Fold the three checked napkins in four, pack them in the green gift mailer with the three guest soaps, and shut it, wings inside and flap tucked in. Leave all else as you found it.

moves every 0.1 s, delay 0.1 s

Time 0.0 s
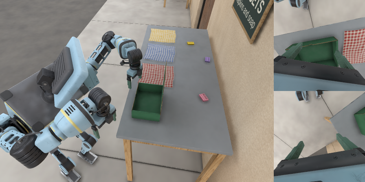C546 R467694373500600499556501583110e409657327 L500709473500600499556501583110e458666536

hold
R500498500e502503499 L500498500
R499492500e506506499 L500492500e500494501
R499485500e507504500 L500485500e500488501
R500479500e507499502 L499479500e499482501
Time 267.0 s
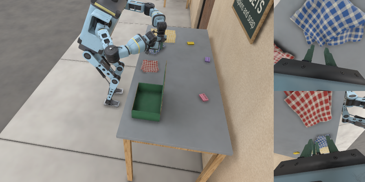C546 R534716576508587549401500517044e462680514 L555735616499600492582506558034e533674695

L500500500500500500497
hold
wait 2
L499502500
L499504500
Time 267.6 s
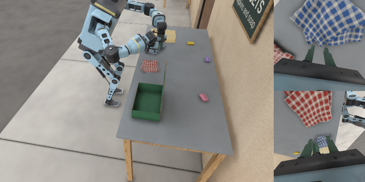C546 R534716576508587549401500517044e462680514 L555735616498600491581506558031e533674695

L500507500
L500510500
L499512500e500503499
L499512500
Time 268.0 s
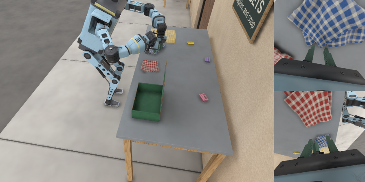C546 R534716576508587549401500517044e462680514 L555738616498600492581506558031e532676694

L499511500
L499510500
L499508499
L500505499
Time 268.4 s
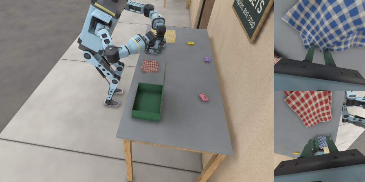C546 R534716576508587549401500517044e462681514 L554743616498600492581506558031e532678694

hold
hold
hold
L500499501500500500492
L500498501500500500490
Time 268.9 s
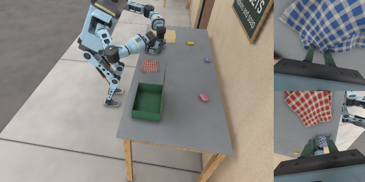C546 R534716576508587549401500517044e462681514 L554744616498600491581506558031e532679694

L500499500500500500490
L500500499500500500494
hold
L500500500
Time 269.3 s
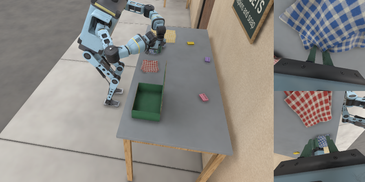C546 R534716576508587549401500517044e462681514 L554744616498600491581506558016e532678694

hold
L500500500500500500493
hold
L500500500500500500503
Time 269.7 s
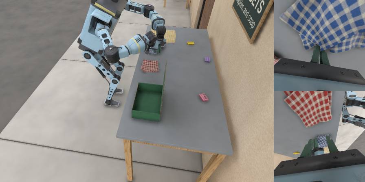C546 R534716576508587549401500517044e462681514 L554744616498600491581506558006e532678694

hold
L500500500500500500495
hold
hold
hold
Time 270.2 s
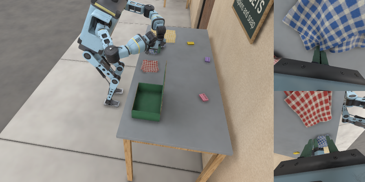C546 R534716576508587549401500517044e462681514 L554744616498600491581506558002e532678694

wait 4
R500501502 L501498501
R501501504499500500500 L501495502500498500500
R502502508498500500500 L501490504501496500500
R502503511497500500496 L501486506501496500500
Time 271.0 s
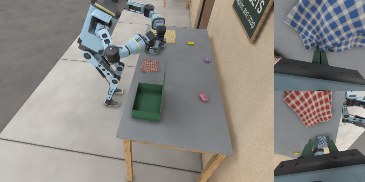C546 R534717578508587548401500517044e462681514 L554742617499600492580506560002e532678694

R503504513496500501500 L502484509501495500500
R503505515496500501495 L503483511501494501500
R504505515496500501500 L503482512501493501500
R503505515496500501500 L503482513502493500500e503486510
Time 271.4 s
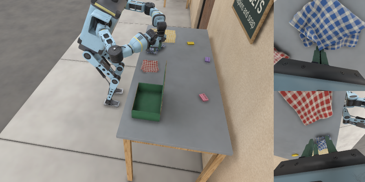C546 R535719584507590543401500517039e467682517 L555735621499600493575506566002e533674698

R503505515497500500500 L503483514502491500500e503486511
R503506514497500500496 L503484516502489501500e502489514
R504506514496500501500 L504483518502486501500e502489516
R504505514496500501500 L505482520502485500500
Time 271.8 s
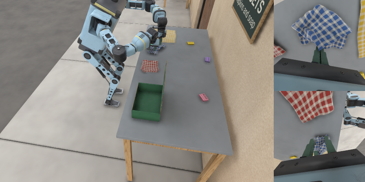C546 R537721590507592539401500517035e473683520 L557727627499600496564504577002e535669703

R503506513496500501500 L505483522502484500500
R503505513496500500497 L505483522501484500500
R503506513496500500500 L504486524501484501500
R503506512496500501500 L504488524502484501500
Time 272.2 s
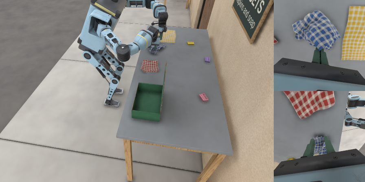C546 R538724596506594533401500517032e480685525 L559720637500600498544502590002e536664711

R503506512496500501500 L504493523502485500500
R503506512496500501500 L504497521501485500500
R503506511496500501500 L504499521501486500500e499495518
R503506510495500501500 L503501521501487500500
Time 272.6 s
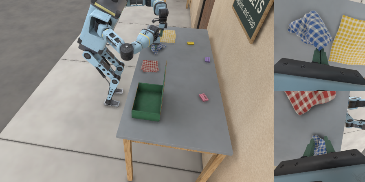C546 R540726602504596527401500517032e486686529 L560717647500600500521500598002e536662720

R503507511495500501500 L503503520500487500500
R503507511496500500500 L503505519500487500500
R503507510496500500500 L502507519500487500500
R503507509496500501500 L502509519500487500500
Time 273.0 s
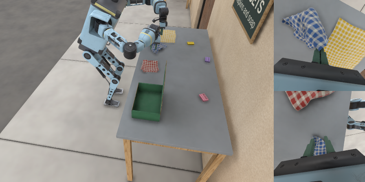C546 R541729606504598520401500517032e491686534 L562719656500600500501500600002e535662728

R502506509496500501500 L502510517500488501500
R502505508497500500500 L502510515500490500500
R502504505498500500500 L501507510500493500500
R501503503 L500505506500496500500
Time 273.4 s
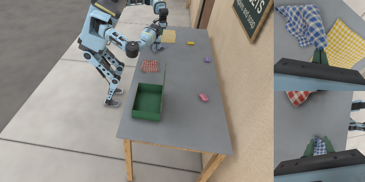C546 R542732610503599515401500517032e495687539 L562723663500600500485500599002e534664735

R500501501499500500500 L500502502500498500500
hold
R500500500
L500500500
hold
